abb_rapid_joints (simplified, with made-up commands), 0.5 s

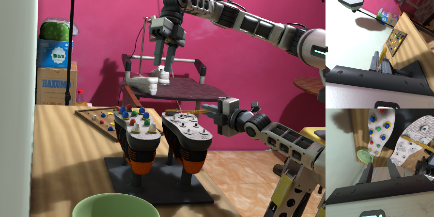R joints 104 16 -94 55 -66 72 -86, 606 -32 1134, 18 43 -88, -79 -47 -39, 40. L joints 29 29 -59 108 -116 12 -105, 431 -82 989, 42 -91 -7, -17 0 -99, 8. Torso joints 460. Base. Camera 920 1096 1350, -27 -92 -28, -96 24 12
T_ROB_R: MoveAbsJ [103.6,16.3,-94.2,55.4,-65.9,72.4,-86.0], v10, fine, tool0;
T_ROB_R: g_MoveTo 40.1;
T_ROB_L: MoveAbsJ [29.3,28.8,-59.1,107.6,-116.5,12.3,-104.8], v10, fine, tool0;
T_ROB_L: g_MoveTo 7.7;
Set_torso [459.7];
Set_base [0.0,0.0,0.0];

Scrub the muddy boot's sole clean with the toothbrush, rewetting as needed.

T_ROB_R: MoveAbsJ [103.6,16.3,-94.1,55.3,-65.9,72.5,-86.0], v10, fine, tool0;
T_ROB_L: MoveAbsJ [25.6,28.4,-56.4,110.2,-120.4,15.0,-102.4], v30, fine, tool0;
T_ROB_L: g_MoveTo 0.1;
Set_base [-0.3,0.0,0.0];
